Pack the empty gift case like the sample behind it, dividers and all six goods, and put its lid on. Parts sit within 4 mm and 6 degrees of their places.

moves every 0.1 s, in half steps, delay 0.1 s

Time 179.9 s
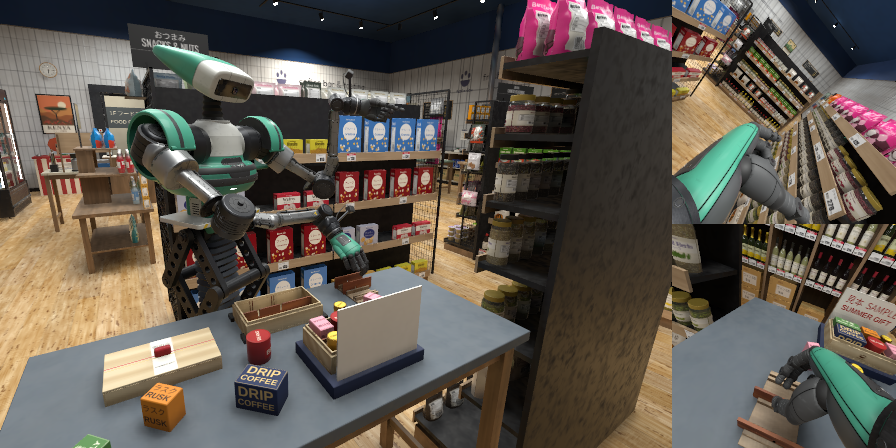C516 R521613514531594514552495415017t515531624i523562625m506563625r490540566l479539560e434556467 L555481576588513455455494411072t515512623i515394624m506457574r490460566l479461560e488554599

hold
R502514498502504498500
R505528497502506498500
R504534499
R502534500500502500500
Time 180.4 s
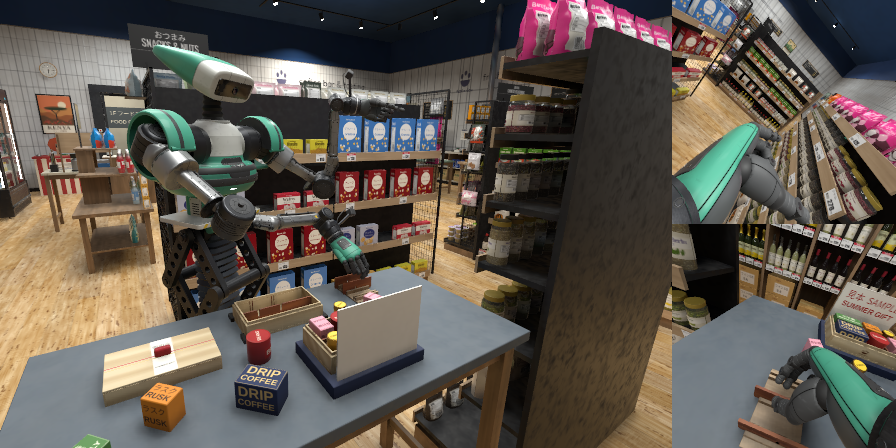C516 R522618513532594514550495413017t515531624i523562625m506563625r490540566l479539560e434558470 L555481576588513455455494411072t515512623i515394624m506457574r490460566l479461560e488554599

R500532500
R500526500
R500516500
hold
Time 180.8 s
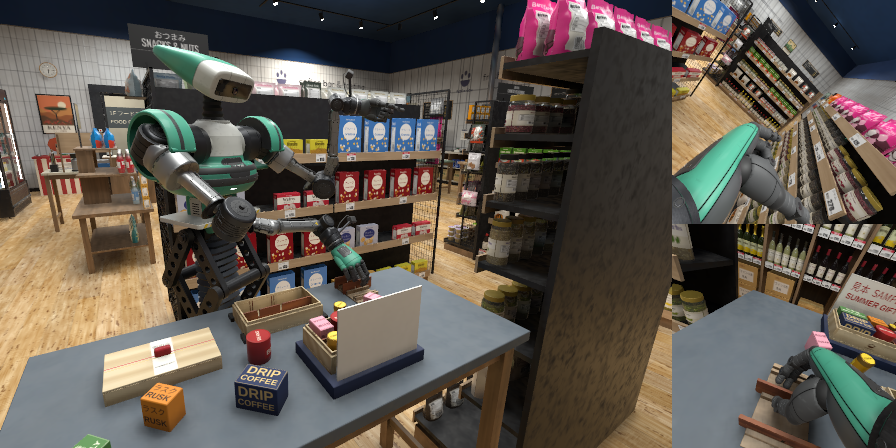C516 R522623513532594513549495413017t515531624i523562625m506563625r490540566l479539560e433559472 L555481576588513455455494411072t515512623i515394624m506457574r490460566l479461560e488554599

hold
Rt500503500i500499501m500497500
Rt500505500i500497501m500495500
Rt500505500i500495500m500495500
Rt500505500i500493500m500494500
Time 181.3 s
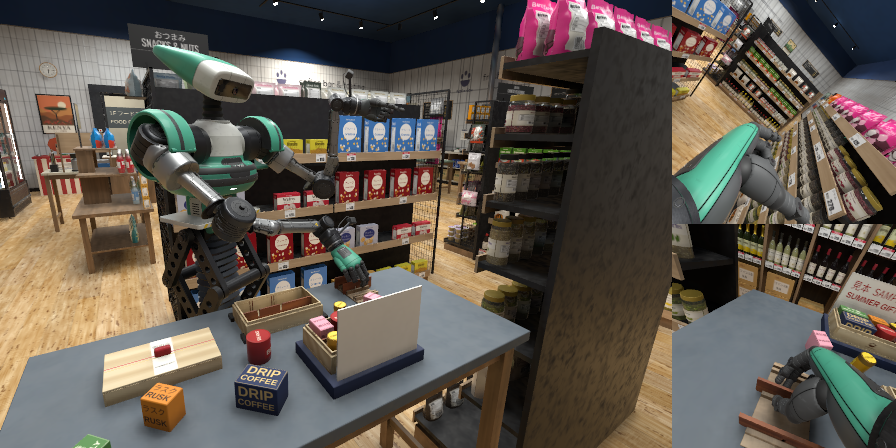C516 R522623513532594513549495413011t515535624i523561626m506559626r490540566l479539560e433559472 L555481576588513455455494411072t515512623i515394624m506457574r490460566l479461560e488554599

Rt500504500i500494500m500494500
Rt500504500i500494500m500494500
Rt500502499m500499499
R498500500t500506498i499497498m500497498r500500499l500500499
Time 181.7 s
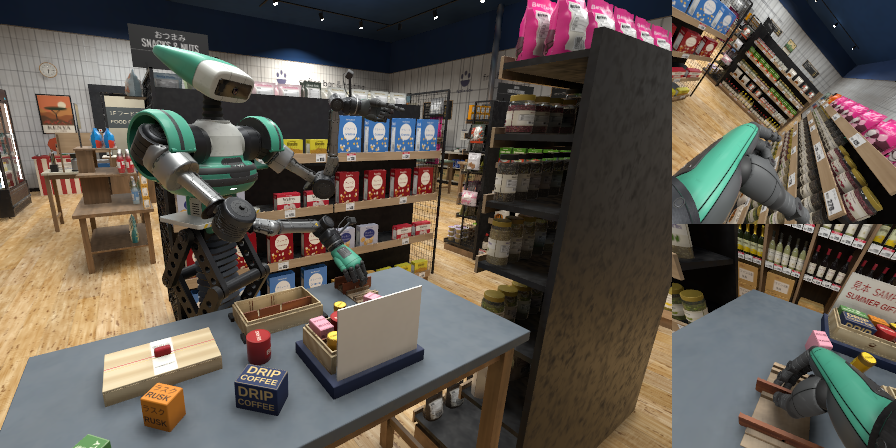C516 R522623513532594513549495413002t515538625i524554626m506554626r490540566l479539560e433559472 L555481576588513455455494411072t515512623i515394624m506457574r490460566l479461560e488554599

Rt501511496i499495498m499495497r500500497l500500497
Rt501515495i499494497m499493497l501500497
Rr500500497
R500496500i498493497r500500497l501501497
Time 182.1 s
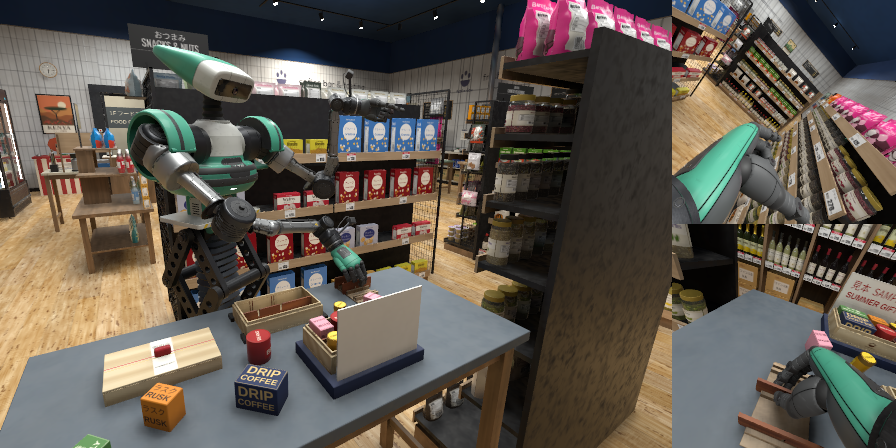C516 R521624513532594513549495413000t515539624i524553626m506554625r490540563l479539557e433559472 L555481576588513455455494411072t515512623i515394624m506457574r490460566l479461560e488554599

R500482500m500493496
R500462500r500500497l500500498e507486485
R500436500r500500497l500500498e510480478
R494422497500496500500e507478467
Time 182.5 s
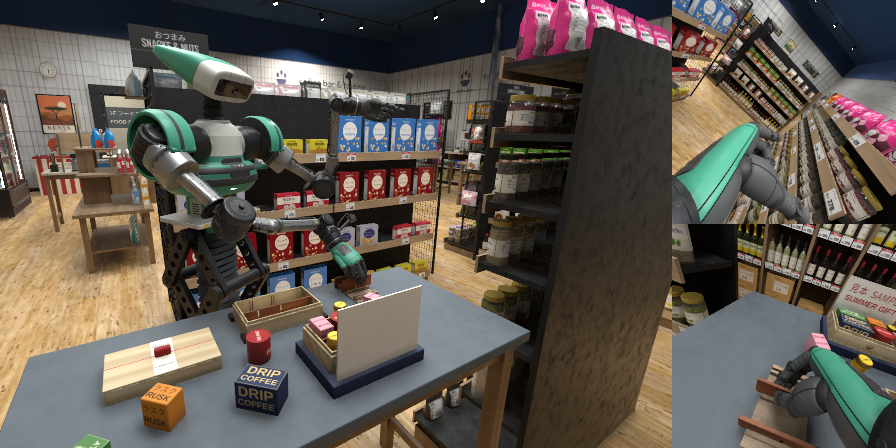C516 R521618513533594513549495413000t515539624i523553625m506554625r491540560l479539554e434557469 L555481576588513455455494411072t515512623i515394624m506457574r490460566l479461560e488554599

R469434480500478500500e484484426
R441454460498456500500m499493497r499501498l500501498e456486383
R419480444498442500500e429482362
R412492440500436500500
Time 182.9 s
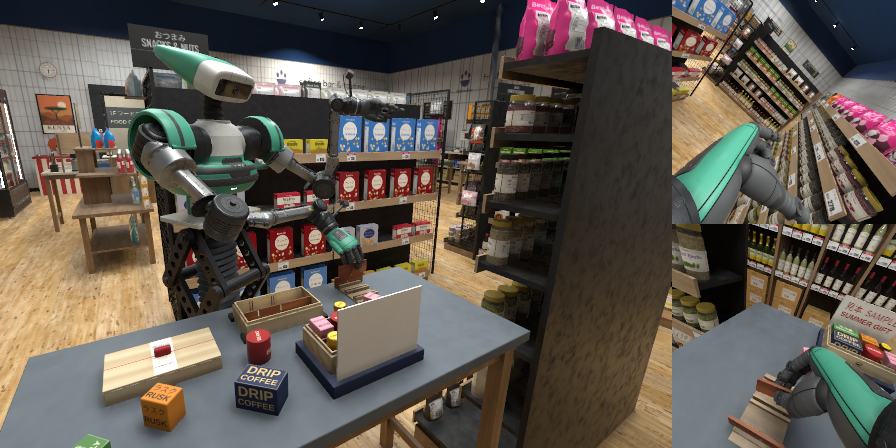C516 R514606508529594519566495425000t515539624i523554625m506554625r490541557l479540552e427554448 L555481576588513454455494411072t515512623i515394624m506457574r490460566l479461560e488554599

R410498440500434502500t502514495r500502499l500501499
R410498442500434502500
R411500444500434500500e398438405
R411500444500434500500e402426420
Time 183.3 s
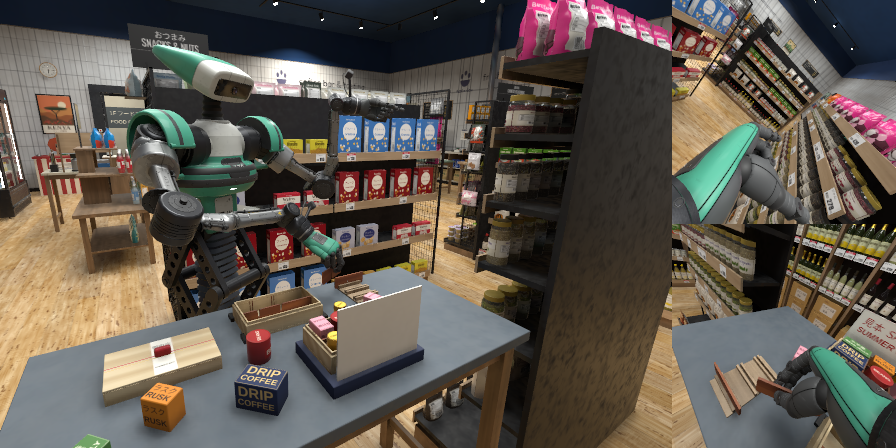C516 R495606496517594530592495462000t515539624i523554625m506554625r490542556l478541551e406544426 L555481576588513454455494411072t515512623i515394624m506457574r490460566l479461560e488554599

R411500442500434500500e411420436
R413500442500436500500
R428500451500446500500
R445496461502456500500
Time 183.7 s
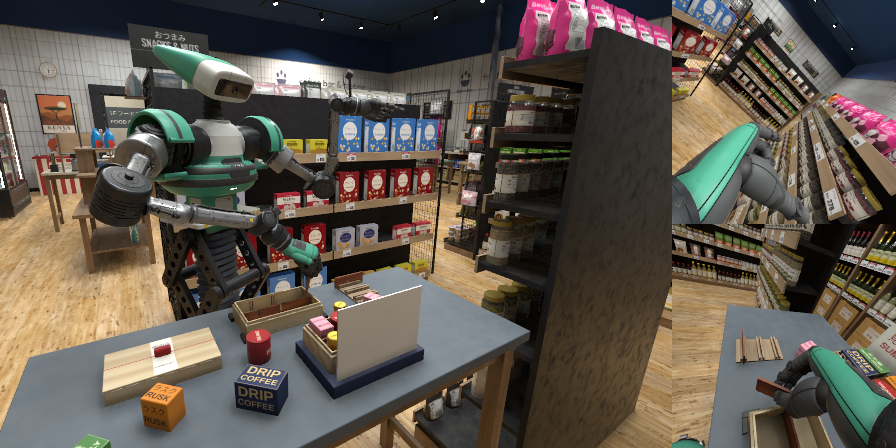C516 R477606485502594534600495507000t515539624i523554625m506554625r490542556l478541551e390529415 L555481576588513454455494411072t515512623i515394624m506457574r490460566l479461560e488554599

R453498468502462500500
R458500465500466500500
R462502466498472500500e489452494
R466504467496474499500e470494496
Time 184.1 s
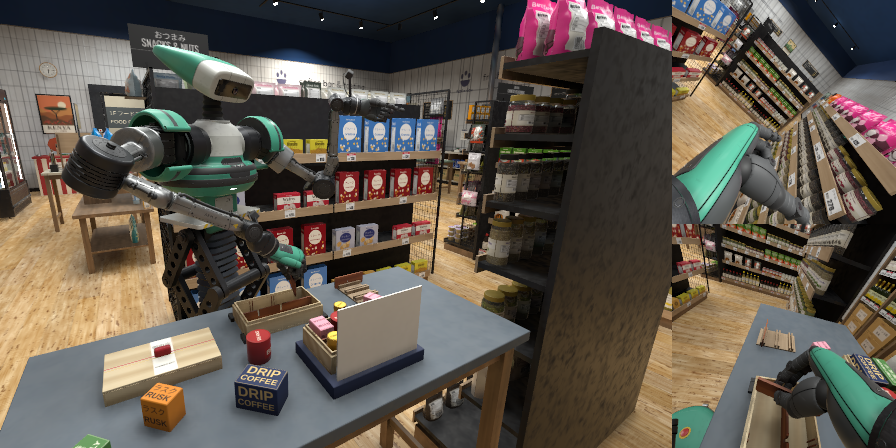C516 R466605479493594534594495533000t515539624i523554625m506554625r490542556l478541551e388515413 L555481576588513455455494411072t515512623i515394624m506457574r490460566l479461560e488554599

R465504473498472500500
R470508478500474500500
R476520485500482500500
R487520491500490500500
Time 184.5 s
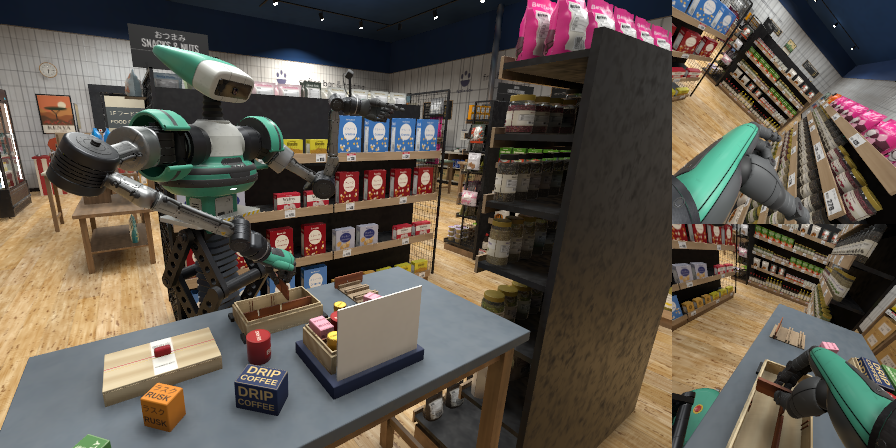C516 R459607473487594532586495550000t515539624i523554625m506554625r490542556l478541551e381520413 L554481576588513455455494411072t515512623i515394624m506457574r490460566l479461560e488554599

R494510497
hold
R500500500
hold
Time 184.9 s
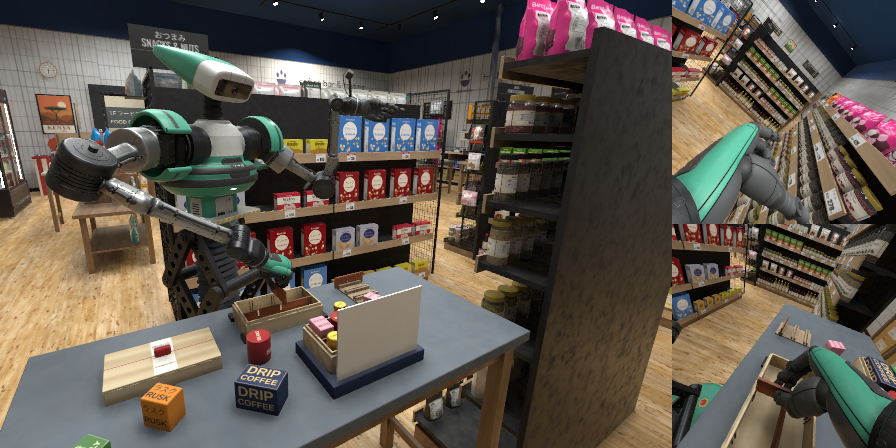C516 R458609473486594532585495552000t515539624i523554625m506554625r490542556l478541551e381521413 L555481576588513455455494411072t515512623i515394624m506457574r490460566l479461560e488554599

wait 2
R506510501501498504500
R509522504501498506500
R507526503501498504500
R502522502
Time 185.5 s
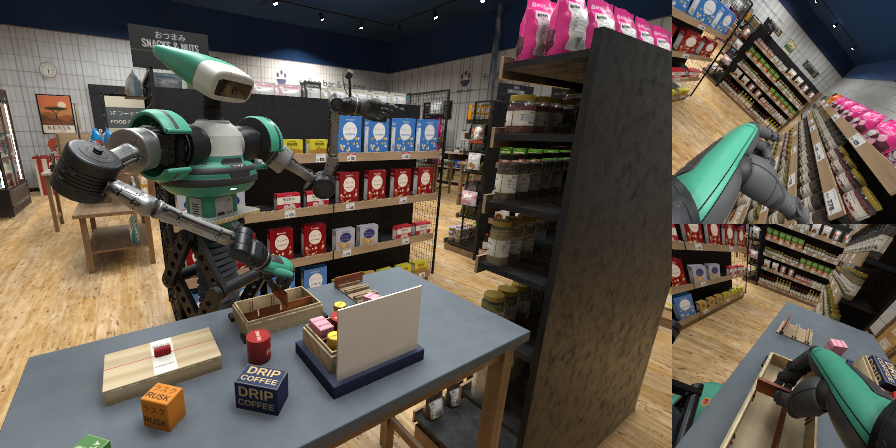C516 R459612474483593532585497553000t515539624i523554625m506554625r490542556l478541551e385523413 L555481576588513455455494411072t515512623i515394624m506457574r490460566l479461560e488554599

R500514500
hold
hold
hold
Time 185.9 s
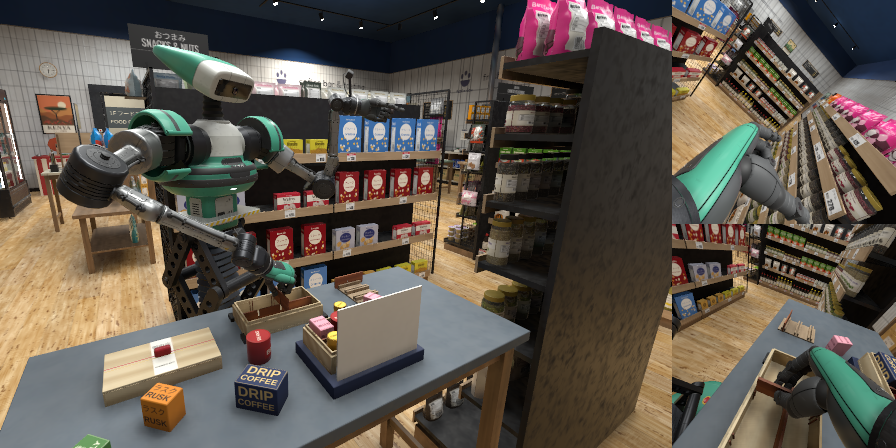C516 R459614474483593532585497553000t515539624i523554625m506554625r490542556l478541551e385524413 L555481576588513455455494411072t515512623i515394624m506457574r490460566l479461560e488554599

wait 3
R498508500
R498516500
R500512500
hold
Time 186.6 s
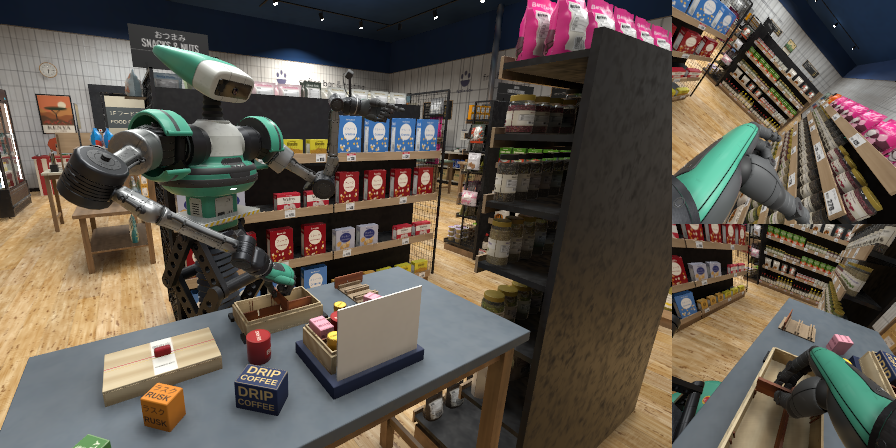C516 R459616474483593532585497553000t515539624i523554625m506554625r490542556l478541551e386525414 L555481576588513455455494411072t515512623i515394624m506457574r490460566l479461560e488554599

R500500500
hold
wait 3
R500510500
R500522500
